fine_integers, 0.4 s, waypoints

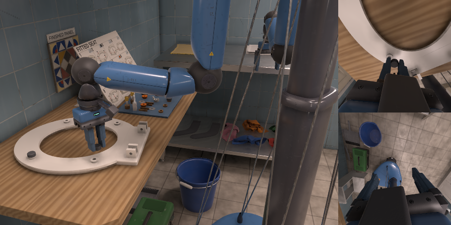R 270 -442 112, 0 0 -100, -57 -82 0, 94. L 265 482 68, 0 0 -100, 0 -100 0, 22. Base. Camera -428 805 509, 68 -60 -42, -67 -75 -2
27001,-44217,11193,29978,-9342,30,9400,26542,48231,6817,31414,-12,64,2231,0,0,0

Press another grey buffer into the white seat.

27002,-44266,11168,29979,-9342,28,9400,26268,48822,6783,31448,-16,39,0,-3,10,2
